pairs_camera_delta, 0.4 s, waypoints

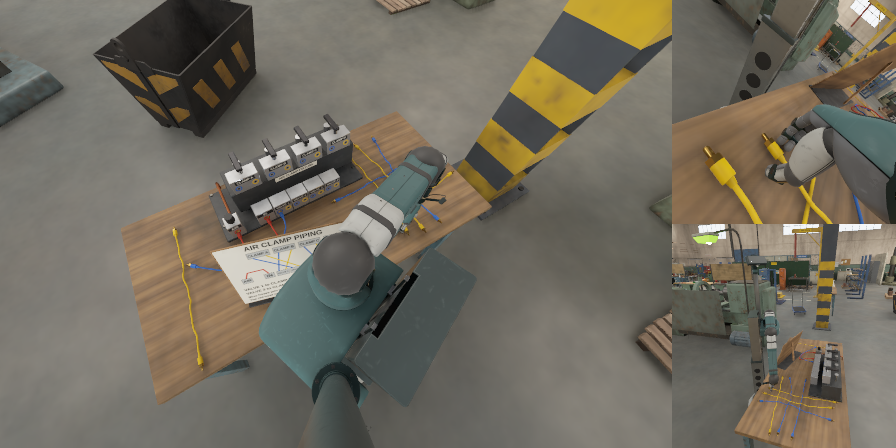R 300 12 1089, 6 53 85, -71 62 -34, 34, tips 15 22 125, 21 72 126, 4 71 125. Base. Head -51 63. Camera 1812, 0 -45 -89

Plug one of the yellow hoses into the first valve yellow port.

position x=+0 y=+1 z=+1 rotation rx=+0.2 ry=+0.1 rz=-0.7 grip=-10 thumb thumb_x=+1 thumb_y=+6 thumb_z=+0 index index_x=+0 index_y=-6 index_z=+0 middle middle_x=+0 middle_y=-4 middle_z=+0 | base forward=+0 left=+0 turn_left=+0.0 | head pan=+0.1 tilt=+0.0
